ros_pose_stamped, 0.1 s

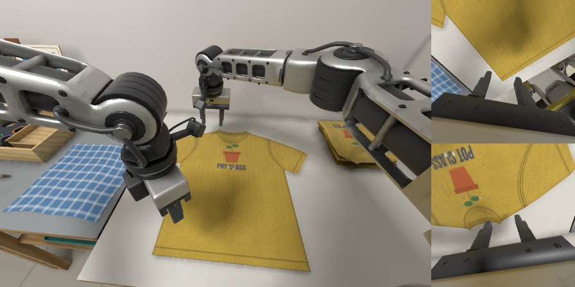R 599 -107 883, 13 -3 -99, 30 96 1, 49. L 295 35 924, 0 0 -100, -91 -41 0, 49. Base. Head -12 43. Camera 121 -17 1229, 72 -15 -68, -21 -98 0
right_pose: {position: {x: 0.5990, y: -0.1074, z: 0.8826}, orientation: {x: 0.149, y: 0.986, z: -0.007, w: 0.069}}
right_gripper: {position: 0.0492}
left_pose: {position: {x: 0.2952, y: 0.0346, z: 0.9238}, orientation: {x: -0.839, y: 0.545, z: -0.001, w: 0.000}}
left_gripper: {position: 0.0495}
base: {forward: 0.0000, left: 0.0000, turn_left: 0.000}
head: {pan: -0.210, tilt: 0.749}

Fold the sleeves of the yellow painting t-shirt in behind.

right_pose: {position: {x: 0.6024, y: -0.1061, z: 0.8726}, orientation: {x: 0.149, y: 0.986, z: -0.007, w: 0.070}}
left_pose: {position: {x: 0.2851, y: 0.0306, z: 0.9058}, orientation: {x: -0.879, y: 0.477, z: -0.001, w: 0.001}}
